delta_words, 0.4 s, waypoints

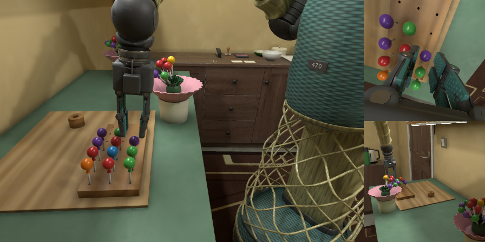R -107 258 465, -8 100 -5, 99 9 6, 29. Camera 380, 1 46 89, 100 -2 0

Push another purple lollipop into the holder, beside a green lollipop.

R down 28 tipaway 0
